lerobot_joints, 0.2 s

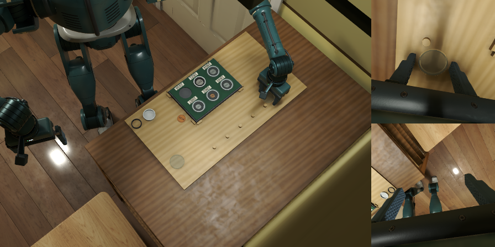R joints 105 40 -87 84 -79 104 -135, 509 -219 1095, 0 0 -100, 0 -100 0, 110. L joints 40 75 -50 77 81 -78 -66, 414 552 823, 1 0 -100, -90 -43 -1, 62. Torso joints 384. Base. Camera 981 52 2141, -38 12 -92, 27 96 1
{"right_j1.pos": 105.4, "right_j2.pos": 39.8, "right_j3.pos": -87.0, "right_j4.pos": 83.7, "right_j5.pos": -79.4, "right_j6.pos": 103.9, "right_j7.pos": -134.5, "right_grip.pos": 100, "left_j1.pos": 39.8, "left_j2.pos": 75.2, "left_j3.pos": -50.3, "left_j4.pos": 77.4, "left_j5.pos": 80.6, "left_j6.pos": -78.0, "left_j7.pos": -65.8, "left_grip.pos": 57, "t1.pos": 384.0, "forward.pos": 0.0, "left.pos": 0.0, "turn_left.pos": 0.0}

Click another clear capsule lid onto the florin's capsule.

{"right_j1.pos": 105.4, "right_j2.pos": 39.8, "right_j3.pos": -87.0, "right_j4.pos": 83.6, "right_j5.pos": -79.4, "right_j6.pos": 103.9, "right_j7.pos": -134.5, "right_grip.pos": 100, "left_j1.pos": 39.8, "left_j2.pos": 75.2, "left_j3.pos": -50.3, "left_j4.pos": 77.3, "left_j5.pos": 80.6, "left_j6.pos": -78.0, "left_j7.pos": -65.8, "left_grip.pos": 34, "t1.pos": 383.9, "forward.pos": 0.1, "left.pos": 0.0, "turn_left.pos": 0.0}
